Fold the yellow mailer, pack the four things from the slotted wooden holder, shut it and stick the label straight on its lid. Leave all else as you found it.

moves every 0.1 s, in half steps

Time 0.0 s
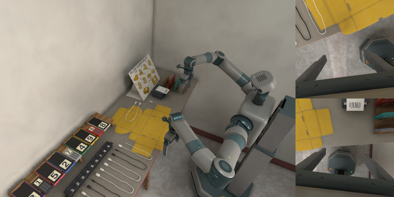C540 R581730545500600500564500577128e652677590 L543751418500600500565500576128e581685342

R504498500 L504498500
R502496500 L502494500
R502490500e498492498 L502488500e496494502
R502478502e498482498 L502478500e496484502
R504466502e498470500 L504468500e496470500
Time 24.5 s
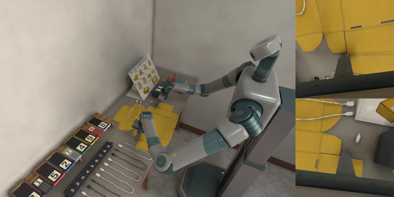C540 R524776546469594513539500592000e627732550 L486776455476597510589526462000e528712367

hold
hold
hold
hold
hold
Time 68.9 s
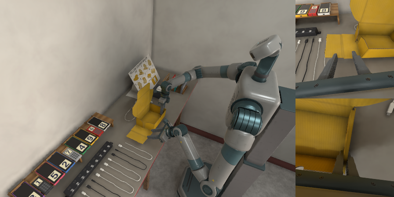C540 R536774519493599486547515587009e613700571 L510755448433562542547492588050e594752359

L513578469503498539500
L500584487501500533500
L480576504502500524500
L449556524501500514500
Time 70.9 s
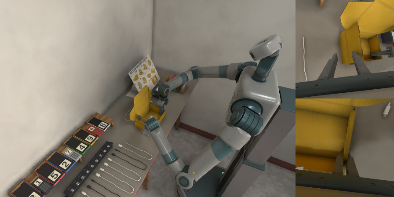C540 R535773519501600502548498588009e604698566 L502750463491578562540446574050e559739365

L522508536504522461500
L521518532505524462500
L519524529505524462500
L516534526505524462500
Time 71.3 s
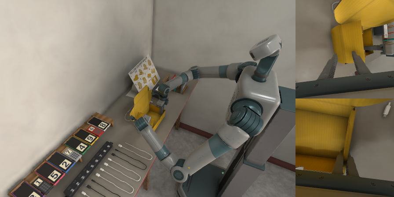C540 R535773519501600502548498588009e604698566 L505753468518575564536435567050e552736372

L514540520505522465500
L510532512502516477500
hold
L503508500
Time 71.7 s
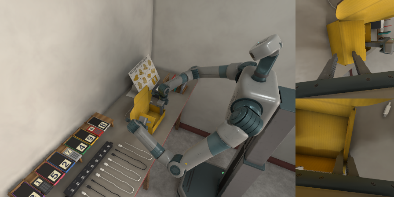C540 R535774519501600502548498588009e604698566 L506757471534570563533428562051e548734377

L502506499498500501500
hold
hold
hold
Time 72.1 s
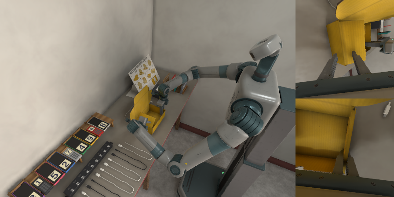C540 R535773519501600502548498588009e604698566 L506757471534570563533428561051e548734378

L504512502484500508481
L508518506470500517500
L506524508459500523500
L505526503458500524500
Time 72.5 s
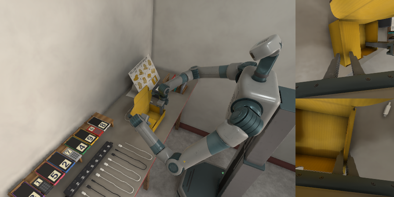C540 R535774519501600502548498588009e604698566 L507760472528581551539442572032e546732379

L504524502457500523500
L504522502459498523500e469474528
L503516500470498517500
hold
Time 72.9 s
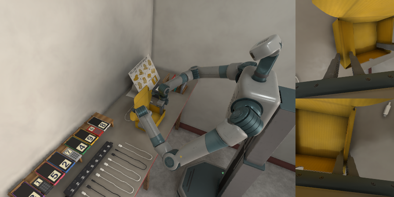C540 R535774519501600502548498588009e604698566 L507763473517593533544462582032e542729383

hold
hold
L502512499487500506500
L503520500475500513500e478478523
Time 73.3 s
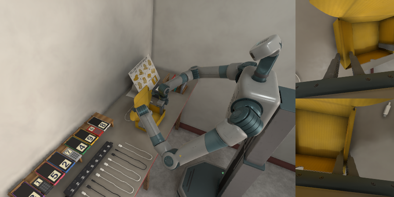C540 R535773519501600502548498588009e604698566 L507763473516594530545466583032e541728384

L504528502466500518500e466466531
L503532500463500521500e461460532
L500540497463500521500e467462535
L499546493464500519500e478472539
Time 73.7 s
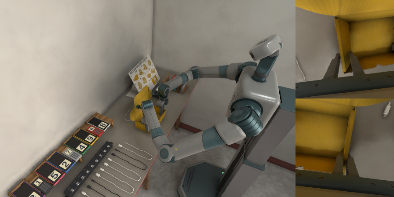C540 R535773519501600502548498588009e604698566 L507769473505600508547490588032e535722389

L499534493475500513500
hold
L500504497
hold
hold
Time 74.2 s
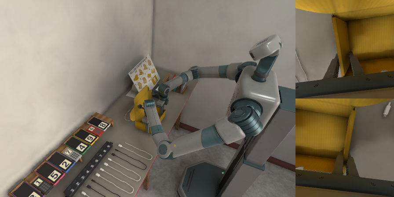C540 R535773519501600502548498588009e604698566 L507772473501600500547500588032e534720393

hold
R503500500500498500500 L496500493500500500468
R503500500496498501500 L494500487
hold
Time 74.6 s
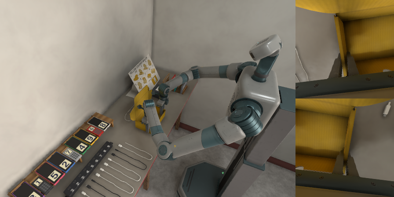C540 R535774519500600501548499588009e605698566 L506772471501600500548499588009e534720392

L499502493498498501500
hold
hold
hold
L502510499500498500505
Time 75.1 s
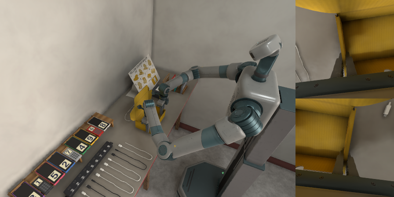C540 R535774519500600500548500588009e605698567 L506772471500600500548500588009e533720392

L502518499
L502528499
R502498499 L502534499
L502534499502498499505
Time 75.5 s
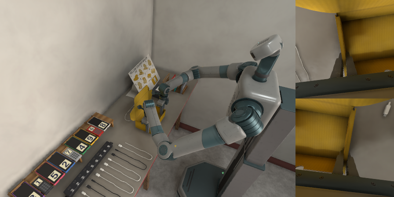C540 R535774519500600500548500588009e605698566 L506772471500600500548500588010e534720392

hold
L502516499502498499505
L503506497
L503502497
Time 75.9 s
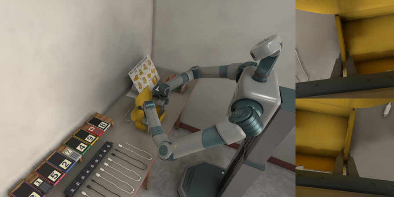C540 R535774519500600500548500588009e605698567 L506774471500600500548500588009e534721391

hold
L503502497500498500500
hold
hold
R503498497500500500531 L502502499500498500531
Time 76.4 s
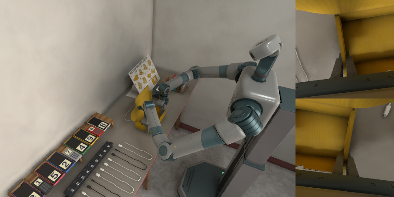C540 R535774519500600500547500588009e605698567 L506774471500600500548500588009e534721391

hold
hold
hold
R502492499 L502490499
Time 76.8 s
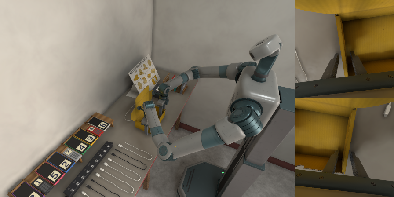C540 R535774519500600500547500588040e605698567 L506774471500600500547500588040e534721391

R503464500 L502462499e483482501
R501430502 L500428497e461456496
R503406503 L500402497e444430492
R504402505 L499400493e437416487
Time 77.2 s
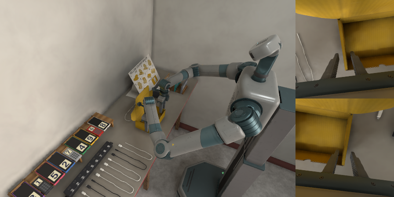C540 R535762520500600500547500588040e605694569 L506763471500600500547500588040e529715390

R514430517 L492428478e447424474
R520466530 L485464466e458440462
R519506529 L486504467e475462464
R510530515 L492528481e489484478
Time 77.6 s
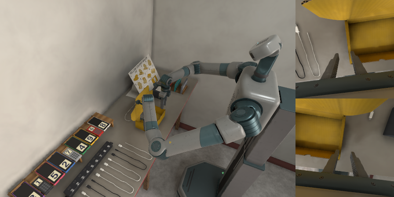C540 R538757524500600500547500588040e607690573 L504757466500600500547500588040e522704384

R504536505 L499536493
R501536502 L499538496
L499538496
R503528503 L499532496
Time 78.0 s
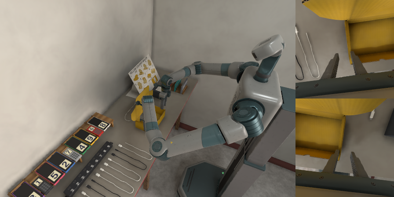C540 R538758523498600499547502588040e608691573 L504758466500600503547498588040e521703383

R504500505 L499504496
R505472503503498495500 L498474494496502501500e484474500
R514462507503484497500 L490454488501514504500e475454479
R526458510503470500500 L483440480509526511500e474446459
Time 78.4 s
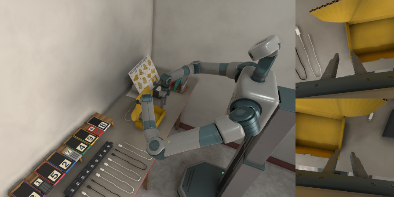C540 R538755525500600499543501590040e608690574 L502754466500600502551498586040e519700382

R542468510503458500500 L484440474516536513500
R542476510503454500500 L482446476519538513500
R539482512502452499500 L478450479517540512500
R534484513499454498500 L475454482517540512500
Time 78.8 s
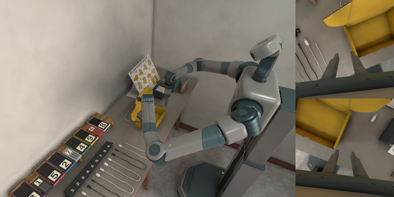C540 R545751527500600500517500598040e612686578 L499745462494599513569494572040e517694371

R534486516499454498500e523478522 L474454485517540512500
R536484515500454500500e523476522 L477454488517540512500
R538482515500454500500 L481452492519540510500e504490458
R539482512500454500500 L482450500520540512500e505494465
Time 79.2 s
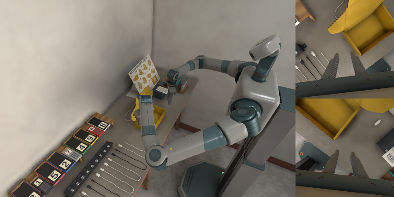C540 R551748529500600500490500599040e617682582 L495737460492596526585493552040e517690362

R537484513500454500500 L482452507520540512500
R537484513500454500500 L483452514519540513500
R536484515500454500500 L484452521519540513500
R538484515500454500500 L485452526517540512500
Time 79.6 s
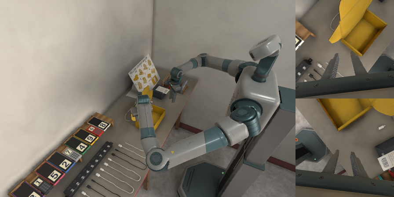C540 R557746532499600500463500593040e622679586 L491729463493592538595495530040e517689357

R539486519502454499500 L486452527519540510500
R541486528502456499500 L486450530519540510500
R543490542500460500500 L486450530520540512500
R545492561499466498500 L486450530519538513500
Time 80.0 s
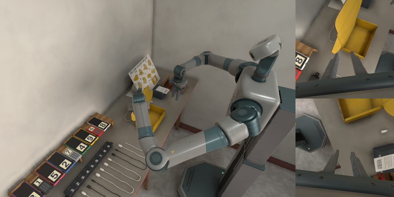C540 R563744537500600500441500580040e629676590 L489721468498587549600499506040e516687357

R550498583499470498500 L489450530519538513500
R556502599500474500500 L489450530520540512500
R559506612500478500500 L490450529520540512500
R561508621500480500500e603468524 L487450529520540512500
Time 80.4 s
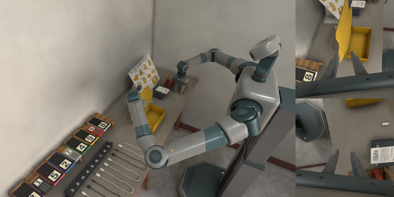C540 R572744555500600500429500570040e645672595 L486713473505581558598507482040e515685359

R560508627500480500500 L489450527519540513500
R560508629503480500500 L489450527519540513500
R562508628503482500500 L489450527519540513500
R560508627500482500500 L490454526519536510500
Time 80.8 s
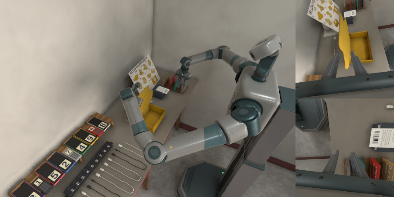C540 R583746577500600500421500562040e662667598 L484704478514575564590517461040e514683363

R560506627500482500500 L494466518514526507500
R559506628501480502500
R560506627503480500500
R558510621503482500500
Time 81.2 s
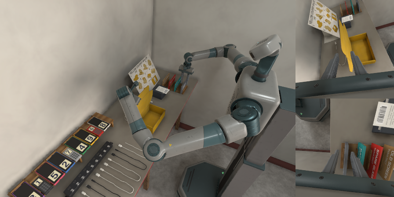C540 R593748599500600499415501552040e675663598 L483701480518573566586521454040e513683367

R548524595503486500500
R532542567501490502500
R518562534
R507570515502496499500e482518500
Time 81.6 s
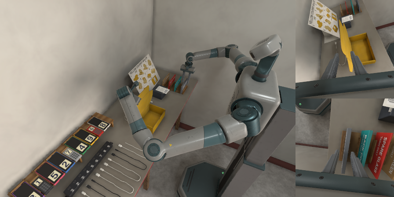C540 R598756611500600499412500547040e679664597 L484701480518573566586521454040e513683367

R503554500
hold
hold
R503498497
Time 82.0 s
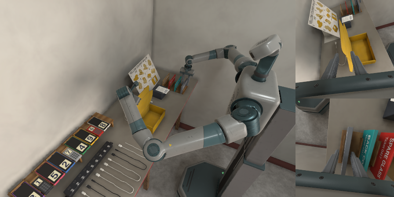C540 R598761611501600500411501546040e677665597 L483701480518573566586521454040e513683367

hold
hold
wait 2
L501498494
L501498494
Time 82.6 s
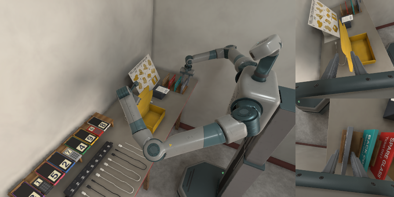C540 R598761611501600500411501546040e677665597 L483701480518573566586521454040e513683367

hold
hold
R500498497500500500460
hold
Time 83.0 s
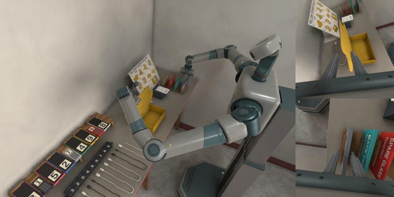C540 R598761611501600500411501546022e677665597 L483701480518573566586521454040e513683366

hold
R505496496500500500500
hold
hold
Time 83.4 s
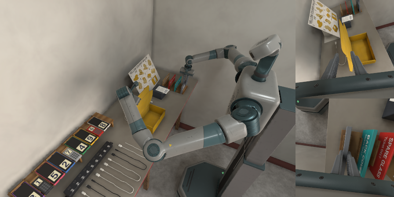C540 R597761611500600500411499546014e678665597 L483701480518573566586521454040e513683366

R505490496
R505458496
R502422490500500500500
R489396471504502505500
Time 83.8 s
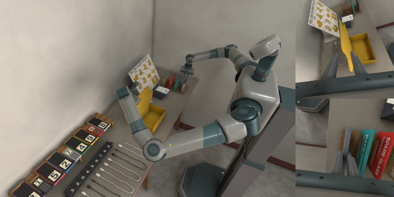C540 R598756611499600500411499546014e679663597 L483702480518573566586521454040e513683366

R474392446507502512500
R454400426510502518500
R441412416509502521500
R428440407507502518500
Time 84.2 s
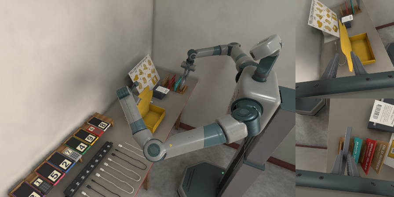C540 R592739601491599506413489547014e682659597 L484701480518573566586521454040e513683366

R416466401507502515500
R406486396506500513500e415520508
R403494396506500513500
R403498396506500513500
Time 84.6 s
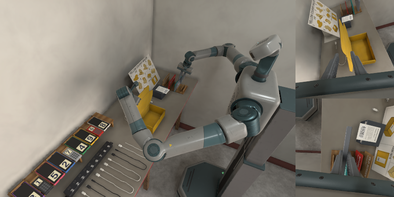C540 R576735584483598510414480547014e670662598 L483702480518573566586521454040e513683367

R403498396505500512500
R403498396505500512500
R403498396505498512500
R403498396506498513500
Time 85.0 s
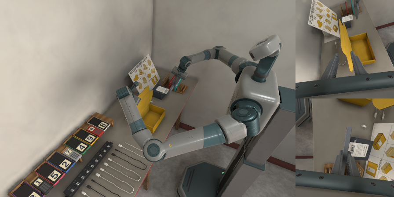C540 R559736567476596513416473547014e651668597 L483701480518573566586521454040e513683367

R403498396506500513500
R405498394506500513500
R408500392507500512500e372528452
R415502388507500515500e376528444
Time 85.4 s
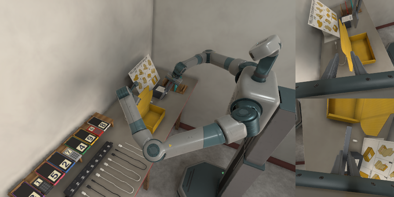C540 R542736549469594517418465545014e630674590 L483701480518573566586521454040e513683366

R423506385510500518500
R428508381509500521500
R433512379509498521500
R435512377511498520500
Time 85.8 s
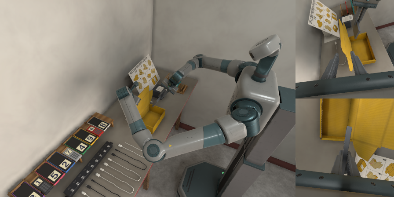C540 R529738529460589522422454543014e611680579 L483701479518573566586521454040e513683366

R435512377511500520500
R435514380511500520500
R438518390509500521500e415536404
R445538418508498516500e441534422
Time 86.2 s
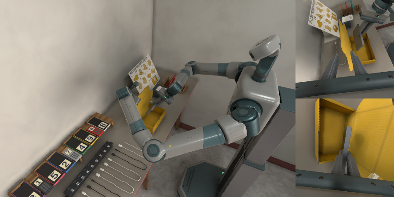C540 R518741509450582528428443540014e594688563 L483701479518573566586521454040e513683366

R451558450505500512500
R458582483
R463594502
R472588513
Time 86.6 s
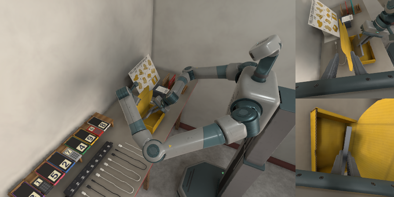C540 R509753502446579530431439538014e590694554 L483701479518573566586521454040e513683366

R479574512
R490544510
R498520507
hold
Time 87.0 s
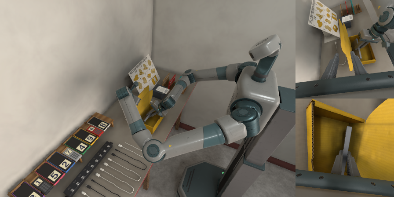C540 R506763504446579529431439538014e591699553 L483701479518573566586521454040e513683366

hold
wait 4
R504496502
hold
R503496503
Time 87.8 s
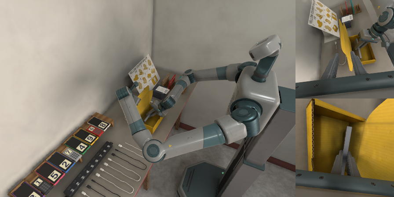C540 R506764504446579529431439538014e591699553 L483701479518573566586521454040e513683366

hold
hold
R503498500500500500540
R503498500500500500540
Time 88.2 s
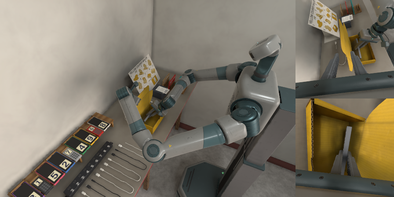C540 R506764504446579529431439538028e591699553 L483701479518573566586521454040e513683366

R503498500500500500532
R503498500
hold
hold
R507506499496500493500
